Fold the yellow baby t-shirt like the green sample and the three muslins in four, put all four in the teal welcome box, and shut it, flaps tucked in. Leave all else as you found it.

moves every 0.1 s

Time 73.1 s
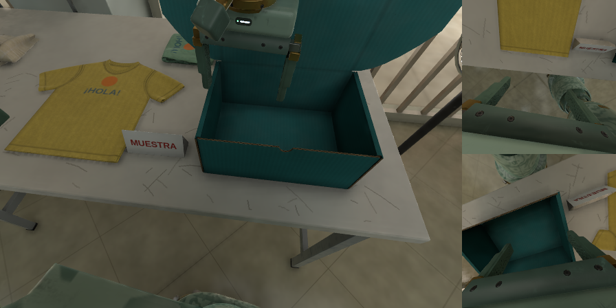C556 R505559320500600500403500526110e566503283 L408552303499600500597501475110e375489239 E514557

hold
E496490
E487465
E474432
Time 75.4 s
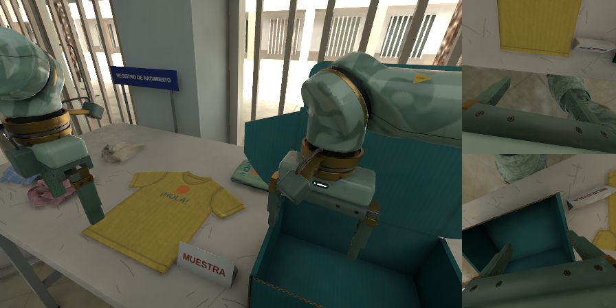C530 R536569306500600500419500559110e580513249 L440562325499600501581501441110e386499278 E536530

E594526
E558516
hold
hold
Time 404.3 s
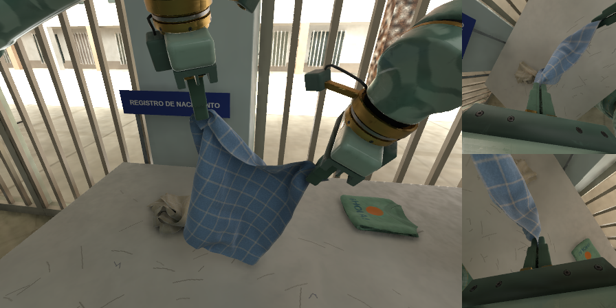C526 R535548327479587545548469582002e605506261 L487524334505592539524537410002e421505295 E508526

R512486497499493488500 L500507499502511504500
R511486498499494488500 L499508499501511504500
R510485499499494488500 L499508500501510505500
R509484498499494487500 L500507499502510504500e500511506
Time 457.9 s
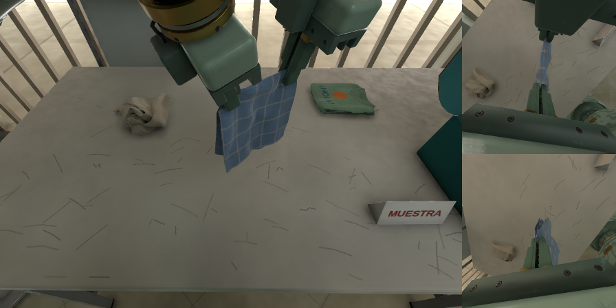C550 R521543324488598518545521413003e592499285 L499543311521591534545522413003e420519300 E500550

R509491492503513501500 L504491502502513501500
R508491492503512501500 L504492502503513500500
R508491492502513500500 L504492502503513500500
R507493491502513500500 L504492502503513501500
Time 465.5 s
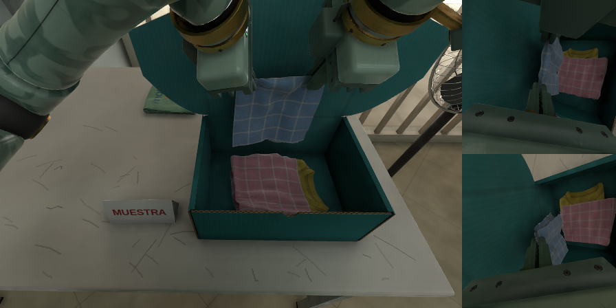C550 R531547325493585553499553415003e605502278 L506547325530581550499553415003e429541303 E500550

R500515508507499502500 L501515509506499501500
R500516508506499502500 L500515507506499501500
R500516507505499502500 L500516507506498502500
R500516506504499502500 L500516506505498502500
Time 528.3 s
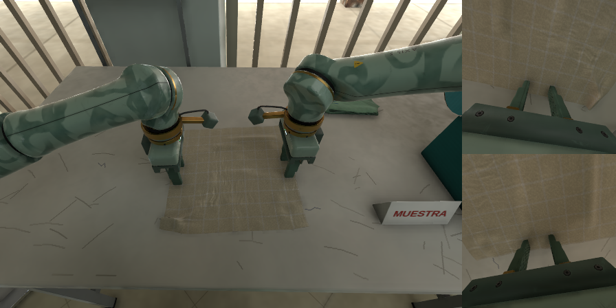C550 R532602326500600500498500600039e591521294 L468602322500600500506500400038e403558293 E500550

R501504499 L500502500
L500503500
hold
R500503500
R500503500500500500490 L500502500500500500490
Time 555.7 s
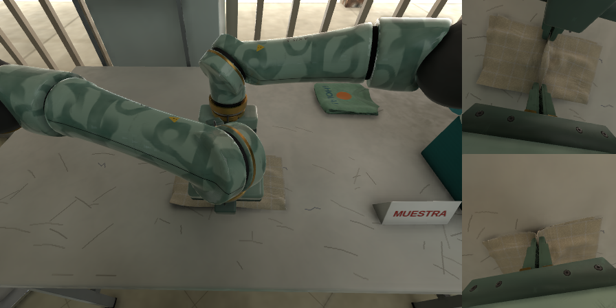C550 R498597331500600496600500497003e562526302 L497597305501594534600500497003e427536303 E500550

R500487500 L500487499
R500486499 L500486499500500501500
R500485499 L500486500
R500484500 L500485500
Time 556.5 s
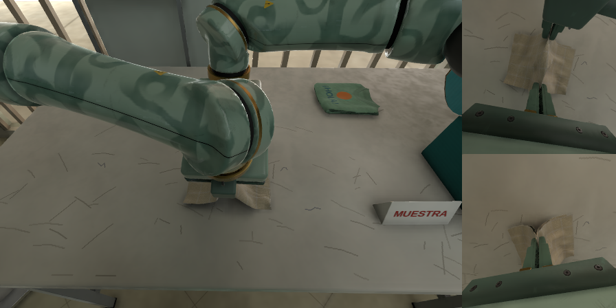C550 R499583331499600496600501493003e563518301 L497582305501594534600501493003e426525302 E500550

R504476501501506501500 L500476501500507501500
R505474501501506501500 L500474501500506502500
R506474500500507501500 L500474501500506502500
R507475500500507501500 L500475502500506501500
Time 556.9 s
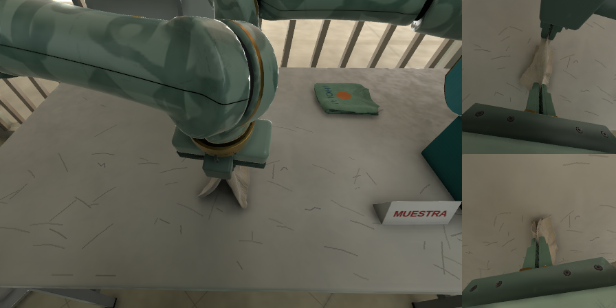C550 R501571331497600497598503483003e565512299 L497571306503594534599503483003e425518301 E500550

R507478501500507501500 L499478502500507501500e495492497
R507480500500508501500 L499480502501508502500e497495498
R508482499501510502500 L500483501501510502500
R509483498501512502500 L501484501501512502500
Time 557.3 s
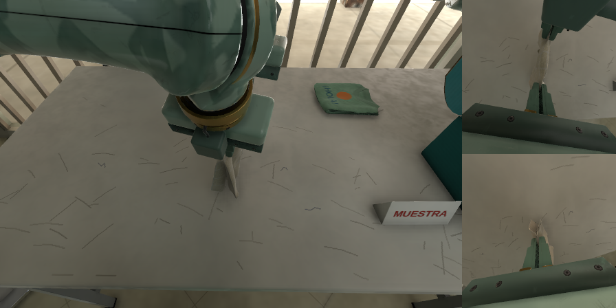C550 R505563332494600499595506469003e570508297 L497563307506594534595505470003e423515300 E500550

R509485497501513502500 L501485502501513503500
R510485497501513502500 L501485502502513503500
R511486497501513502500 L501486502502513502500
R511486496502513502500 L501486502501513502500
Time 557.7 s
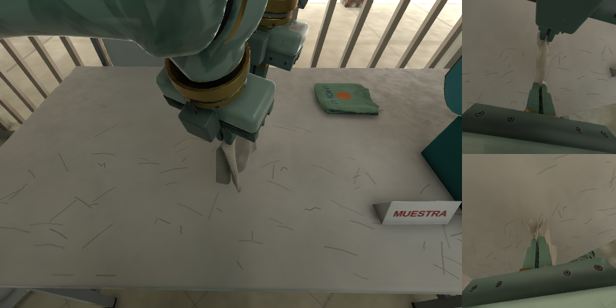C550 R509557330491600503587509451003e576505295 L497556308509593535587510451003e422514299 E500550

R512487495502512502500 L501487502501512502500
R512488495501512503500 L501488501502512503500
R512488495501513503500 L501488501502513503500e500506502
R511488495501513502500 L501489502502513502500e500507502
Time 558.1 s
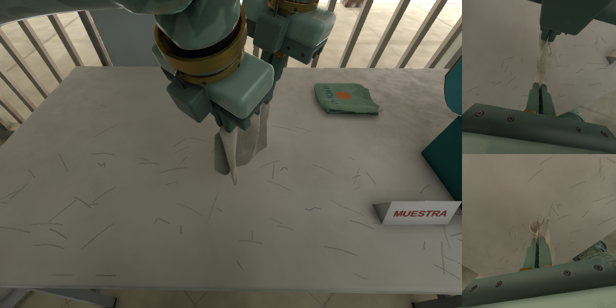C550 R514551328488599507575514436003e583503291 L497551309512593535575514436003e421515299 E500550

R510489495501513502500 L501490502501513502500
R510490494502513502500 L501489502501513502500
R510490494502513502500 L502490502502512502500
R509490494502513502500 L502491502503512502500
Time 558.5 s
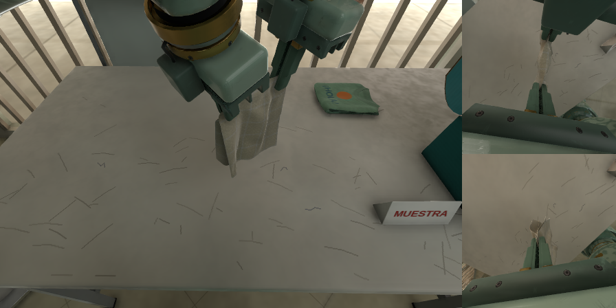C550 R518547326486598513560518422003e589502288 L498546310516592534561518423003e421516299 E500550

R508490494502512501500 L502491502503513501500
R508491494502512500500 L502491502502513501500
R508491494502513501500 L502491503502513501500
R508491493502513501500 L503491503503513501500
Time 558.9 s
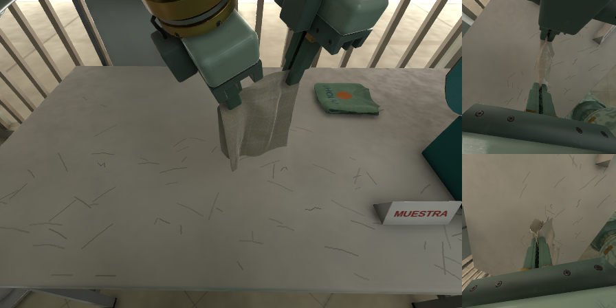C550 R522543323488598518544522413003e593500285 L499543311522592534544521413003e421519300 E500550

R508491492502513501500 L504491502503512501500e503510503
R508491492503513501500 L504491502503512501500
R507492492503512500500 L504493503502513501500
R507493492502513500500 L504493503502513501500
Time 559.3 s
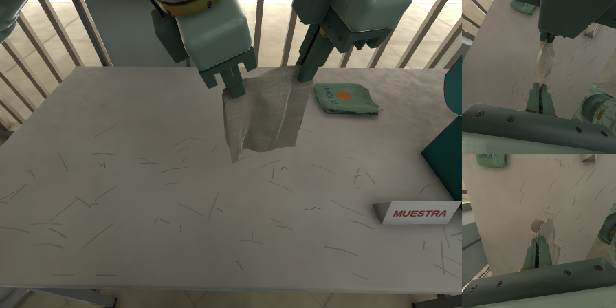C550 R525540320491597524526526407003e596498282 L501540313527591532526525407003e422523301 E500550

R507493492502513501500 L504493503503513501500
R507493491502513501500 L504493503503513500500
R506493490502513501500 L504494503503512500500
R505494491502512501500 L504494503503512501500
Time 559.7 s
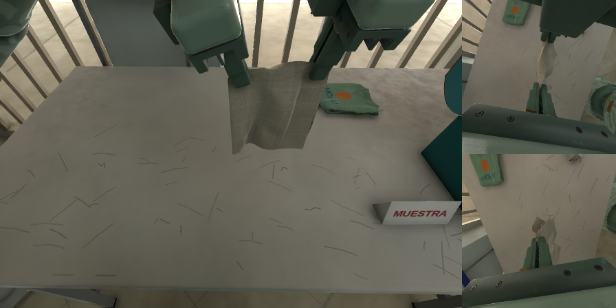C550 R528537316495596529507529405003e598496279 L502537315532590530508530405003e424526302 E500550

R504496493502509500500 L504495502502510501500
R503497495502506500500 L503497501501507500500
R501498497501504500500
hold
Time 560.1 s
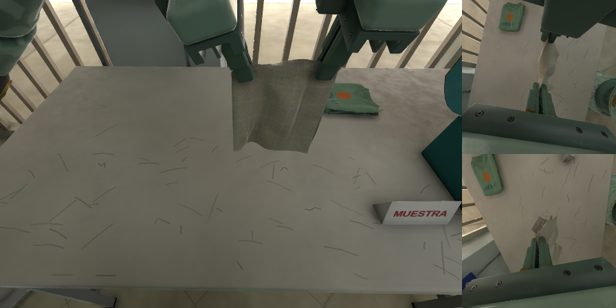C550 R529536315497595531499531405003e599495278 L503536315535589529499531405003e425527302 E500550

hold
hold
R500500499
hold
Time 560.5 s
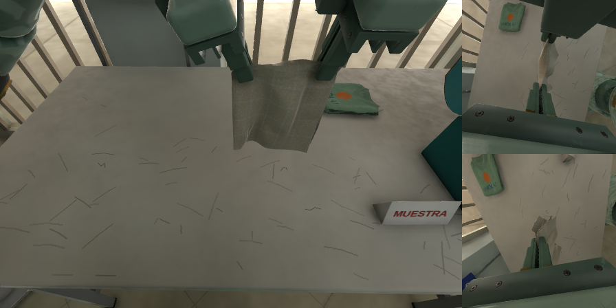C550 R529536315497595531499531405003e599495278 L503536315535589529499531405003e425527302 E500550

hold
hold
hold
hold
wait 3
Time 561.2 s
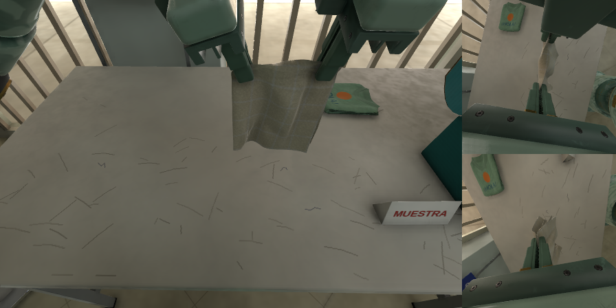C550 R529536315497595531499531405003e599495278 L503536315535589529499531405003e425527302 E500550

B500498500
B500493500
B500486500
B500480500
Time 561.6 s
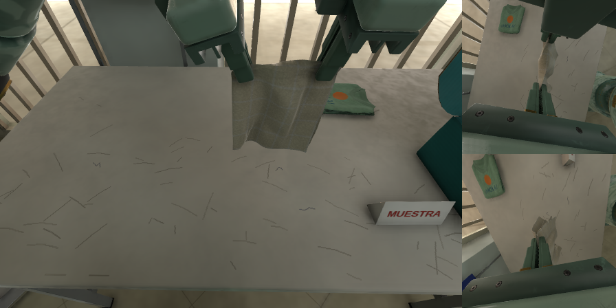C550 R529536315498595531499531405003e598495278 L503536315535589529499531405003e424527302 E500550

B500474500
B500468501
B500462501
B499456500
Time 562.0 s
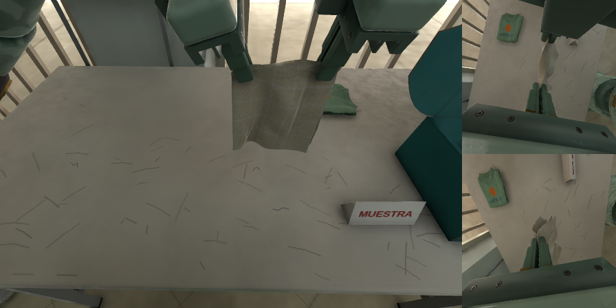C550 R529536315498595531499531405003e597495278 L503536315535589529499531405003e423527302 E500550

L501499499500500501500 B499451500
L501499499 B500448500
B500444500
B500441501
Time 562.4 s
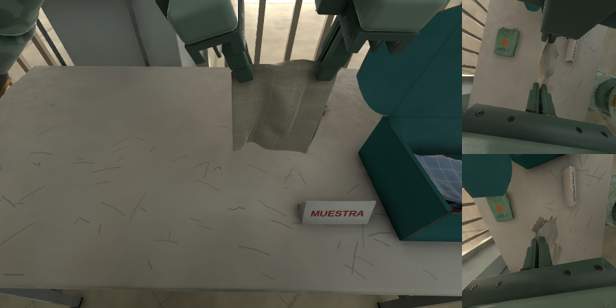C550 R529536315498595531499531405003e596495277 L503536315534590529499531405003e422527302 E500550

B500439501
B500437500
B500436500
B499435501
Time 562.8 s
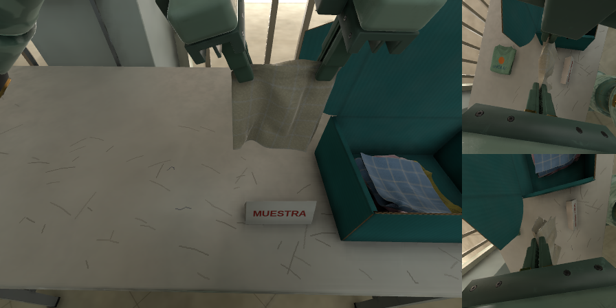C550 R529536315497595531499531405003e595495278 L503536315534590529499531405003e422527302 E500550

B499435501
B500437500
B500439500
B500441501
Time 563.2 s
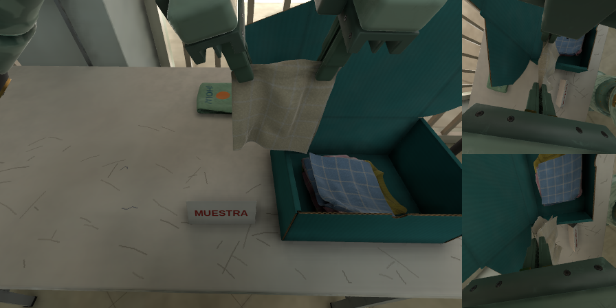C550 R529536315497595531499531405003e595495277 L503536315534590529499531405003e422527302 E500550

B500444501
B499447500
B499451500
B500457500
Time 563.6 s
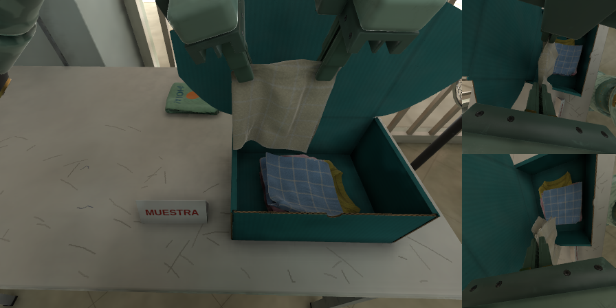C550 R529536315497595531499531405003e596495278 L503536315534590529499531405003e422527303 E500550

B500462500
B500467501
B500473501
B500480500
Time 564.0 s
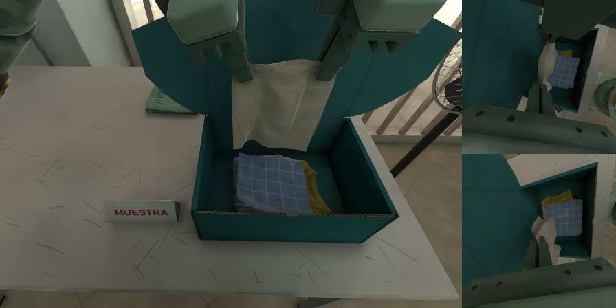C550 R529536315497595531499531405003e597495278 L503536315534590529499531405003e424527302 E500550

B500486500
B500492500
hold
hold
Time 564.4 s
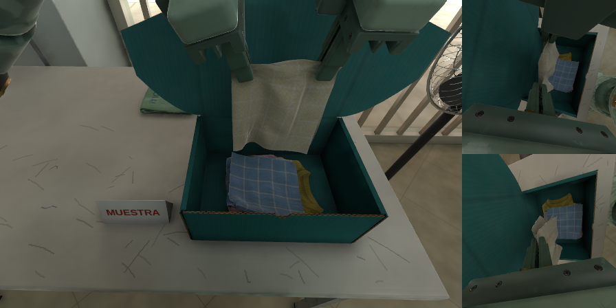C550 R529536315497595531499531405003e599495278 L503536315534590529499531405003e425527302 E500550

hold
hold
hold
hold
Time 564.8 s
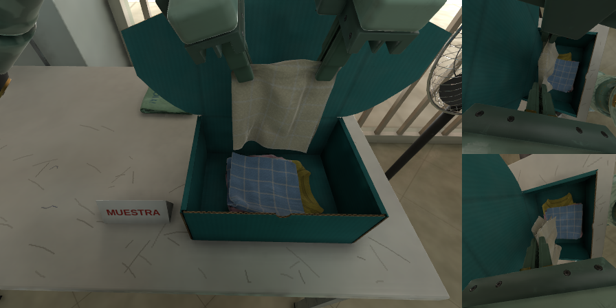C550 R529536315497595531499531405003e599495278 L503536315534590529499531405003e425527302 E500550

hold
hold
hold
hold
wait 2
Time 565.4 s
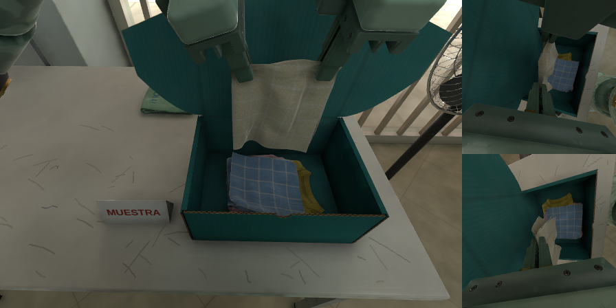C550 R529536315497595531499531405003e599495278 L503536315534590529499531405003e425527302 E500550

R500502503503500500500 L500502503503500500500
R500505508506500501500 L500505508506500501500
R500508513508499502500 L501508512508500501500
R500510514510499502500 L501511515510499501500
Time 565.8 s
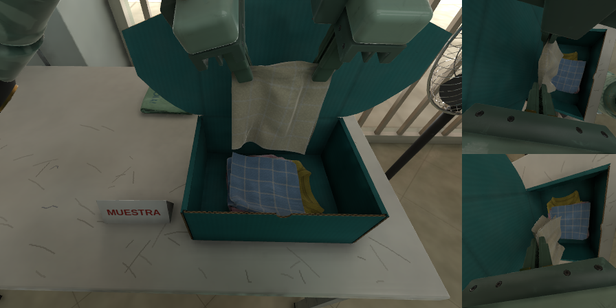C550 R529539318496592538499538408003e600497278 L503538319533588535499538407003e426530303 E500550

R500511514511499502500 L500512515511499501500
R500512513511499502500 L500512513511500502500
R500513511511499502500 L501513511511500502500
R501513510510499502500 L501513510510499501500e504523500
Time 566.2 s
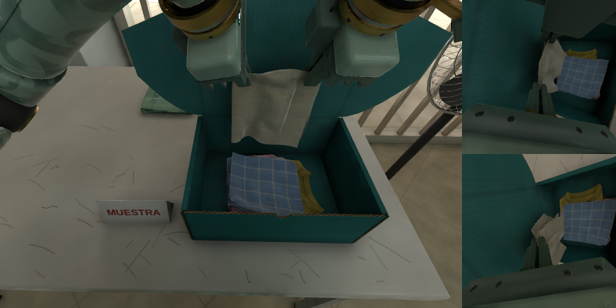C550 R529544324493585553499553415003e603501279 L504544325531581549498552415003e426538303 E500550

R500514509507499502500 L500514509508499501500
R500515508505499502500 L500515508506499502500
R500516507505499502500 L500516507505499502500
R500516505505498502500 L501516505505499501500
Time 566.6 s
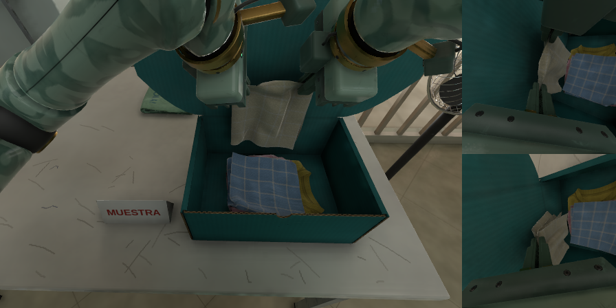C550 R529551328490579560498560420003e605507280 L504551329528577558498560420003e428547303 E500550

R500515503504498502500 L500515503504498501500
R500514501 L500514501502498502500
R500512495499499501500 L499513495499499502500e501507499
R500512489496499501500 L499512489496499501500e500503499
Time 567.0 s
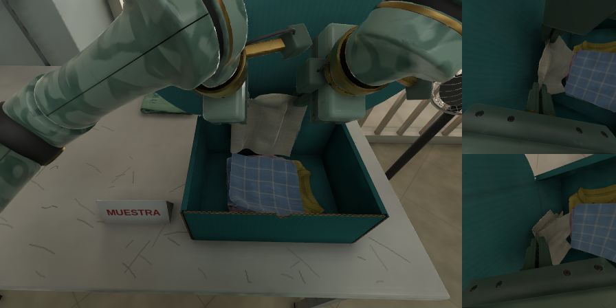C550 R529558328487578562499562422003e607511281 L504557329525576560498562422003e428552302 E500550

R500510484494499501500 L500510484493499501500e499496501
R500508482492500501500 L500508482492500501500
R500508480491500500500e501499498 L499508480491500501500e498496501
R500507479491500500500e501498498 L499507479491500501500e497490501
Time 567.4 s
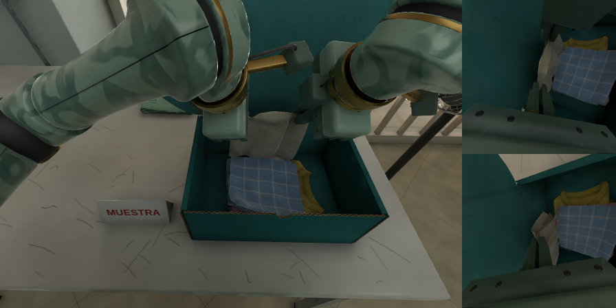C550 R529562321486584553498553415003e608512280 L503562322523582552498553415003e427550302 E500550

R500507479491500501500e501502500 L499508479490500501500
R500509480490500501500e502504501 L499509480490500501500
R499511481489499501500e501504501 L500511481490500501500
R499512482490499501500 L499512482489499501500
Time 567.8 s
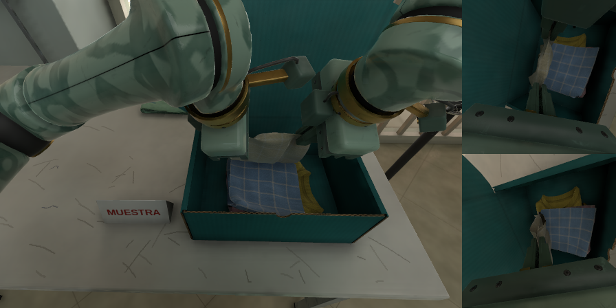C550 R529566312484590540498540408003e609514280 L503566313522589539498541409003e427547303 E500550

R500513483490500501500 L499513483490499501500
R500514484491500500500 L500513484491500501500
R500515486492500500500 L500515485491500500500
R500516487492500500500 L500516487492500500500
